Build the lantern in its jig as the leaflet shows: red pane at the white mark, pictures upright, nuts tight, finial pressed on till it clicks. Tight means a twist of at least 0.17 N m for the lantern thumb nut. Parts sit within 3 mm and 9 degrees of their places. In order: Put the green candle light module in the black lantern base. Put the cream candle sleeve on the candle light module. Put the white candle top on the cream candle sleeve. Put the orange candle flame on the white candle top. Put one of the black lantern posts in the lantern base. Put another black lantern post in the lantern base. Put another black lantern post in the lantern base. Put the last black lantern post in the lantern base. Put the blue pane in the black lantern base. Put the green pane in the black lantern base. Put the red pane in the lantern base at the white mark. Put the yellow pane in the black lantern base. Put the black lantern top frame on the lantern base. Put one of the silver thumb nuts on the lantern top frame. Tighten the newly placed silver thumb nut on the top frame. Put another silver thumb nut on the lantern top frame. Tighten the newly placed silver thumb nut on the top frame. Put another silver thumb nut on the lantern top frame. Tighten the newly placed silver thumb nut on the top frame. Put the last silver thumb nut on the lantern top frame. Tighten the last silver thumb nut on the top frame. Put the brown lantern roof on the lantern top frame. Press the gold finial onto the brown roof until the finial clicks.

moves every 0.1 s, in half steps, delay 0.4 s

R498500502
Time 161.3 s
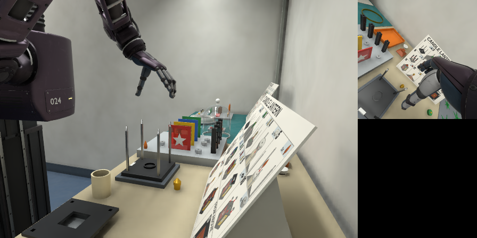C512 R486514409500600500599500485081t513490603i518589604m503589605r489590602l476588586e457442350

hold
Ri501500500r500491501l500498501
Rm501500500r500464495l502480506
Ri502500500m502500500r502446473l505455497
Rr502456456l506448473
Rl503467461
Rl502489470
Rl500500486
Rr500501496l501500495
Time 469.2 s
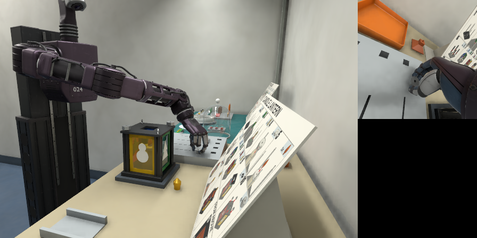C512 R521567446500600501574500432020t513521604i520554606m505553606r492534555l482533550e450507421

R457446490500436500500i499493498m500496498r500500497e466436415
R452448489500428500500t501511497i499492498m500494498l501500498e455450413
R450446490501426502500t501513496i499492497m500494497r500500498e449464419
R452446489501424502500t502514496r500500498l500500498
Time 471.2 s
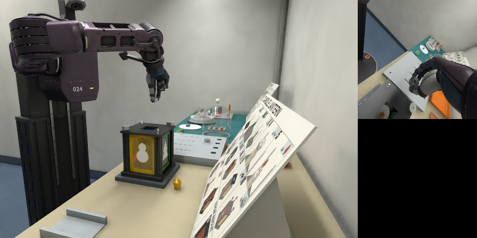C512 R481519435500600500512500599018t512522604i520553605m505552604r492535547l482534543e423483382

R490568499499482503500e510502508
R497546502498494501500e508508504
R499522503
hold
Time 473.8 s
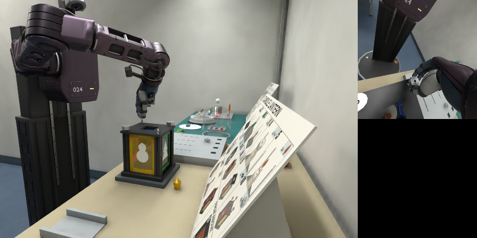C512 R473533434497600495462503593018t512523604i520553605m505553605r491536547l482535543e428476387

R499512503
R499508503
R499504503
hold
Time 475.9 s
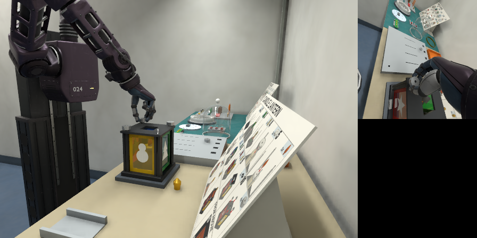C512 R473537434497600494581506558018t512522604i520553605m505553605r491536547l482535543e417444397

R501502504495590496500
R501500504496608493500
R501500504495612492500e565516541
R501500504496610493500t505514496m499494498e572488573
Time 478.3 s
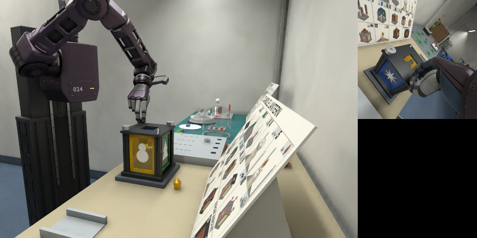C512 R473537434496600494506494400022t513522604i520557606m504556606r491536547l482535543e440450422

R501500497504382507500r500500504l501499504
R499500498504384507500r500500502l500500502
R499500503504388507500r500500502l500500501e434516436
R502498503505414504500l500500501
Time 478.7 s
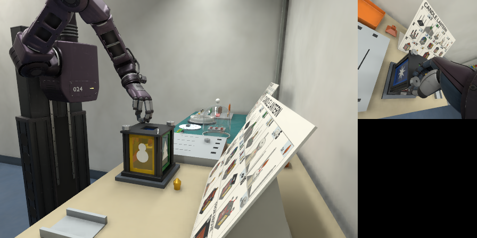C512 R473537434496600494577499436027t513520604i520559606m504559606r491535549l481534545e431448407

R503498501504440502500l501499502
R503498501504458502500r500500502
R499500503502462503500
R501500502501462502500
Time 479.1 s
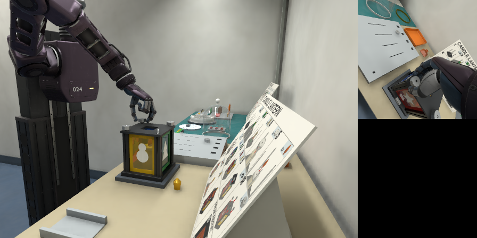C512 R472537434496600493599505511027t513519604i520559606m505559605r491534553l481534548e418454389

R503500501501462502500e506478520
R504498502501456502500
R501500502501444502500e481604424
R497500499502436503500e483632420
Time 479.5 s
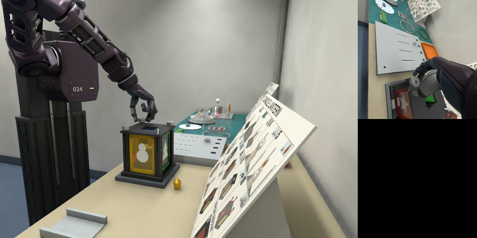C512 R472537434496600494588506546027t513519604i520559606m505559605r491534555l482533550e415451389

R498500497503430505500t499501500
R501500502502412506500
R502500506503404505500
R499500506504432502500
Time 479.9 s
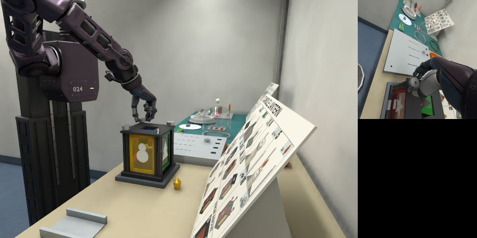C512 R473537434497600494570507571028t513518604i520559606m505559605r491534555l482533550e414457385

hold
hold
R498498504498500501500
hold
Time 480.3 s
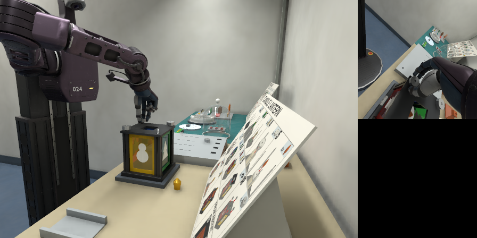C512 R473537434496600494520507598027t512519604i520559606m505559605r491534555l482533550e418477379

hold
R501500502t500501500i500498500m500499500
Rt500505500i500494500m500495500
Ri500494500
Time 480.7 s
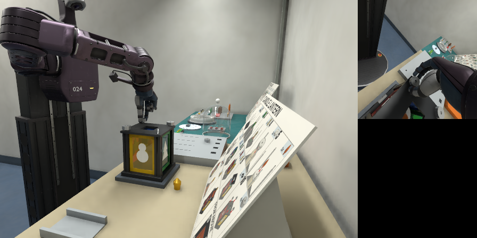C512 R472537434497600495508506600027t512519604i520559606m505559605r491534555l482533550e419479380

Rt500504500i500494499m500495500
Rt500499500i500498499m500495500
R499500503499528498500t500501500i500498499m501500500e484482494
R499500503497570495500t501508498i499495499m500498499r500500499
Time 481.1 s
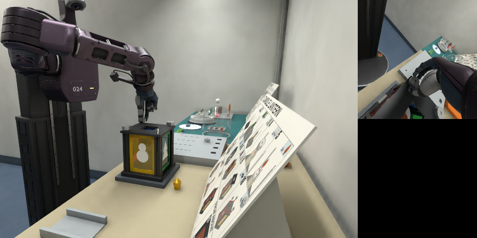C512 R473537434496600494508506599024t512520604i520557606m505558605r491534555l482533550e420479380

R498500501496590493500t501514496i499493498m500497498r500500497l500500498
R499498503498586494500t502517495i498491497m499494497l501500498e472420509
R501498504498576497500t503515496e493398536
R499498503498570497500i498491498m500494498r500500498l501500498e502396551
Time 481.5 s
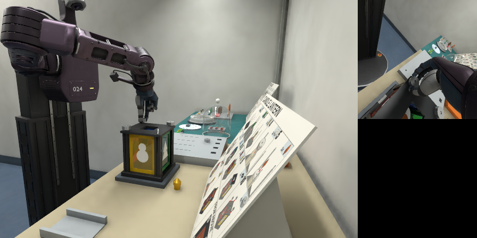C512 R473537434496600494514506599021t512520605i520554605m505553606r491534555l482533550e419478380

R499498503498562497500r500500498e503440534
R498498504498558497500t503515496r500500498l500500498e497498499
R499498503498558497500e498536479
R501498502498572497500t505515496r500500498l500500498
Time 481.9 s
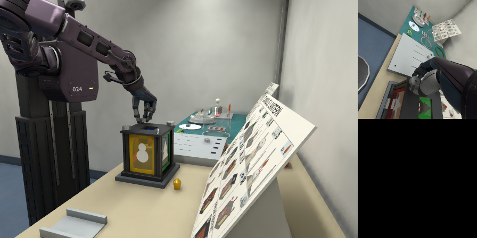C512 R473537434496600494566507574018t511523604i520553605m505553605r492534553l483533548e414463381

R501498502497592495500
R501498504496608493500e557512532
R501498504495614492500r500501498l500501499e573482564
R501498504495616492500e580450600
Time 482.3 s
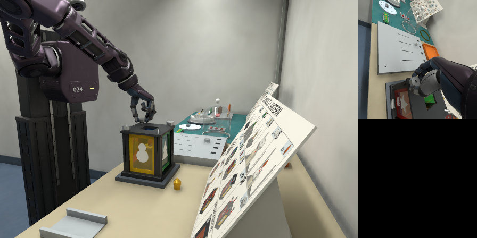C512 R472537434496600494591506541018t511523604i520553606m505553605r492534551l482533546e413458384

R501498504494616494500e577430632
R501498504494614494500e562430646
R502498503494616494500m500493497r500501499l500501499
R502498503493618493500e545504580
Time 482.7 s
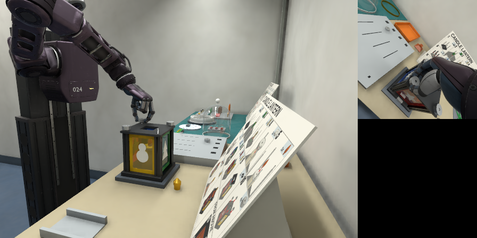C512 R472537434496600495597503475018t512523604i520553606m505553605r492534549l482533545e423460389

R499498503494614494500e538508573
R501498504495592496500e525498567
R502498506499550498500
R501498504500516500500
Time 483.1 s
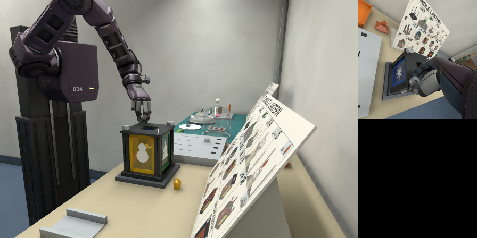C512 R473537434497600495550497413017t511523604i520553606m505554605r492535548l482534544e436449414

Rt506514496i498490497r499501500
hold
Rt504511497i499493497m499494497
R501500504501494502500t501504499i500497499m500498499r501500500
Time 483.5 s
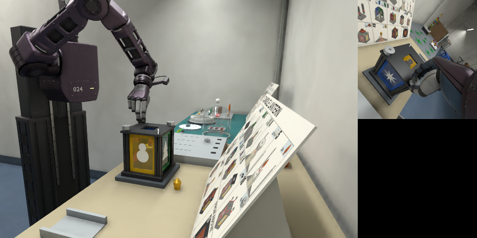C512 R473537434497600494491494401017t511524604i520553606m505554605r492535547l482535543e441450425

R501500504502484503500t499499500i500501500m500501500r501499500
R499500503502450506500t500497500i500503500m501503500e491506461
R499500503502414506500t500496500i500505500m500505500
R499500503504394507500m500503500e464480449
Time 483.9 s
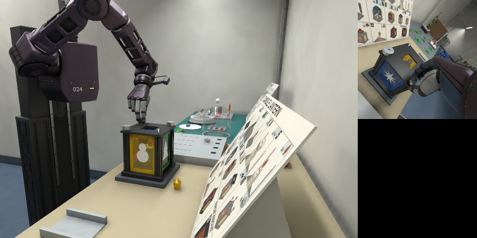C512 R473537433497600494491494401018t512523604i520553606m505554605r491536547l482535543e441450425

R498498504504388507500
R496498505504390507500t501500500i499503500r500500501l500500502e450502413
R498500504504388507500i499501500r500499505l500499503e442532382
R500500500504390507500l501498503
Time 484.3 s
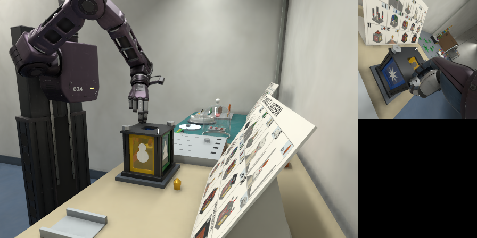C512 R473537434496600494523495403024t511520604i520556606m505557605r492535547l482535543e439450419

R501500497504390507500l501499504
R501498502504390507500i500499499e430536412
R499500503506394506500r499500502
R500500500505414504500l500500502
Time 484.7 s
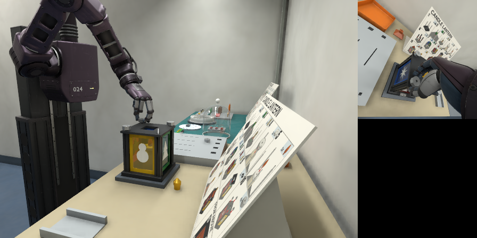C512 R472537434496600494585500447028t512519604i520560606m505559606r492535549l482534545e429449404

R503500501504436502500
R502498503502448503500r500500502e499470520
R504498502502452503500e499492506
R506498501501450502500e490548463
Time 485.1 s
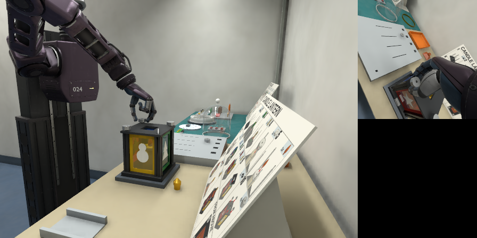C512 R472537434495600494598506520027t512519604i520559605m505559606r492534553l482533548e416455387

R503500501502438503500e486608431
R499500498503428505500e491634432
R497500499503418505500e507622460
R499500503503406505500
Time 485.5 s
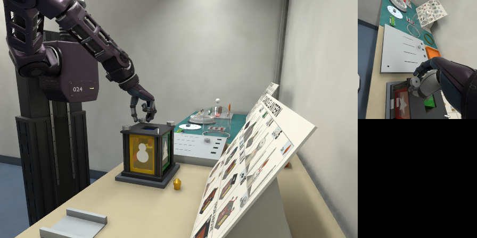C512 R472537434496600494582507557027t512519604i520559605m505559606r491534555l482533550e415451389

R499500506505412504500
R501500504504448502500
R499500503
hold
